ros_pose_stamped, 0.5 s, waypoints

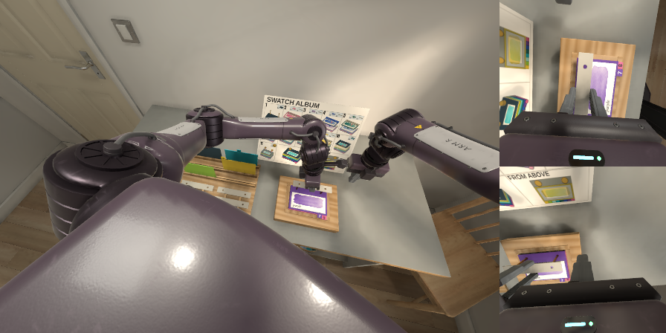R 595 -58 153, 1 0 -100, 45 -89 0, 0. L 502 46 113, 12 -23 -97, -89 -45 0, 26. Base. Head 39 58. Camera 111 44 752, 41 33 -85, 62 -78 0
right_pose: {position: {x: 0.5952, y: -0.0583, z: 0.1535}, orientation: {x: 0.973, y: 0.231, z: 0.003, w: 0.002}}
right_gripper: {position: 0.0000}
left_pose: {position: {x: 0.5024, y: 0.0462, z: 0.1131}, orientation: {x: 0.844, y: -0.520, z: 0.112, w: 0.069}}
left_gripper: {position: 0.0259}
base: {forward: 0.0000, left: 0.0000, turn_left: 0.000}
head: {pan: 0.674, tilt: 1.014}

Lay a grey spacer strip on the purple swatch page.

right_pose: {position: {x: 0.5950, y: -0.0582, z: 0.1535}, orientation: {x: 0.973, y: 0.231, z: 0.003, w: 0.002}}
left_pose: {position: {x: 0.5066, y: 0.0471, z: 0.1088}, orientation: {x: 0.844, y: -0.520, z: 0.112, w: 0.070}}
left_gripper: {position: 0.0000}
base: {forward: -0.0001, left: 0.0000, turn_left: 0.000}
